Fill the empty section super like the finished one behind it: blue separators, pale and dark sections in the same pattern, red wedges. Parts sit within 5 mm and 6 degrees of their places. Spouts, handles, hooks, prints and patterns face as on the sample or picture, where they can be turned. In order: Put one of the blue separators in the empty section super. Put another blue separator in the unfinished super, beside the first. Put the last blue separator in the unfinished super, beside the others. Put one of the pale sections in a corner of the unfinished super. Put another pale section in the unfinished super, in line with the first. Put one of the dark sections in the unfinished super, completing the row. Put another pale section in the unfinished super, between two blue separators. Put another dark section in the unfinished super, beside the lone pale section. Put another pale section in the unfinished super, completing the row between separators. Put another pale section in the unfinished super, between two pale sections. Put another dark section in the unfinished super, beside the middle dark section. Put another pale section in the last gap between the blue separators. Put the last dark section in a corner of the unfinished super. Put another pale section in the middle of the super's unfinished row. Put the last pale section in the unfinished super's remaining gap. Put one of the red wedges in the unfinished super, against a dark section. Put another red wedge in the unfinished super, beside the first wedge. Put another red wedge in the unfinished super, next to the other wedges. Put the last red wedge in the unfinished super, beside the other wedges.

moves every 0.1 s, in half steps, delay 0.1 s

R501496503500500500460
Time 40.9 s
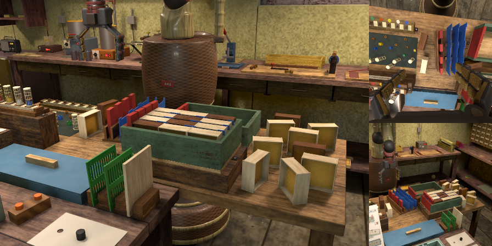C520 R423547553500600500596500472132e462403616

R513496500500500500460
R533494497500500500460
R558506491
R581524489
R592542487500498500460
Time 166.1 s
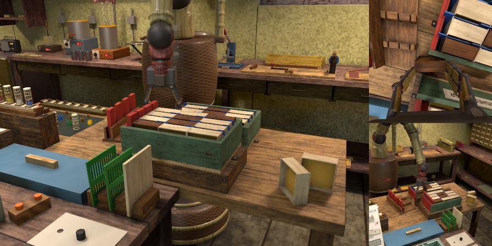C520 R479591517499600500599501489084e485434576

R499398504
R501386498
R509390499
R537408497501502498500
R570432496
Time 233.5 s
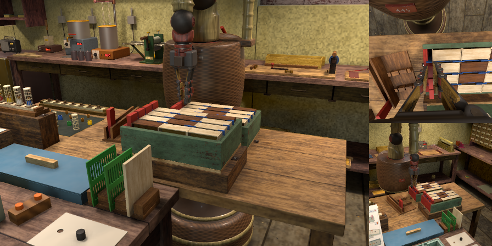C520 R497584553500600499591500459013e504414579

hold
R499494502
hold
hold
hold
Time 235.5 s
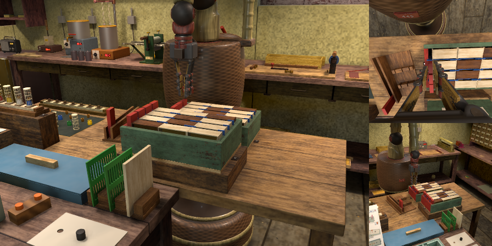C520 R497577553499600500591501459011e506409585

hold
R499500504
R499516504
R499532502
R499538502
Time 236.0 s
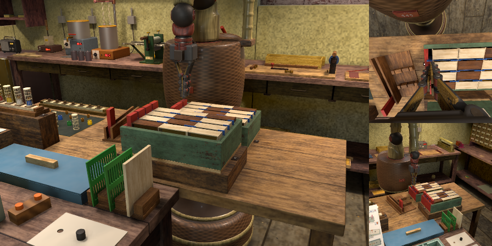C520 R497580554499600500591501459000e506410584

R499534502
R499532502
R499534502
hold
hold
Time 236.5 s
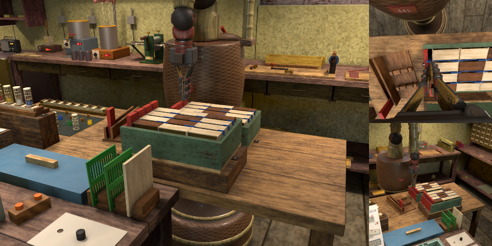C520 R497581553499600499591500459000e505413581

R499516504
R499498504500500500522
R497474501
R490452498
R458446491500498500500
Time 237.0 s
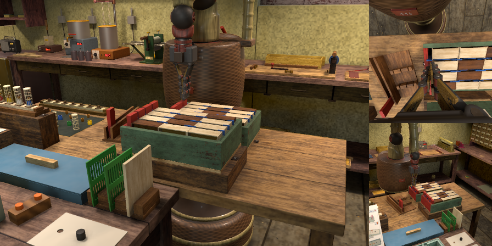C520 R497579552499600500591500459000e505411583

R424460481500496500500
R402476466501496498500
R396490464500496500500
R395496462500494500500
R395498466499494502500
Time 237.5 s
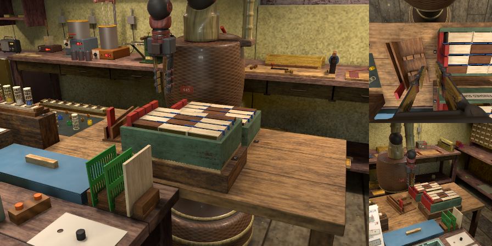C520 R476572546501600500592499462028e497408587

R395496466499494502500
R395496466499494502500
R396500464499494502500
R396502464499494502500
R405506470
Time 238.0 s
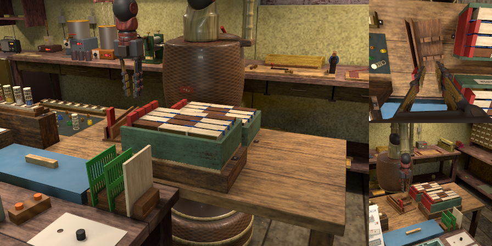C520 R448572537501600500594499467028e482413582

R418508472499496502500
R445510482
R467508490
R484506496
R494504498
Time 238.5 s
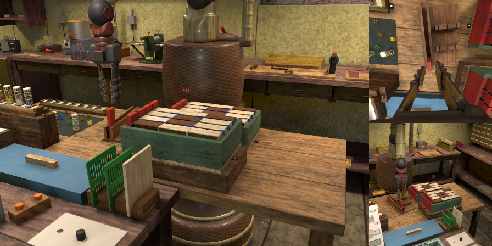C520 R432575531501600500595499469028e472420578

R500502500
hold
hold
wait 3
R504496501
hold
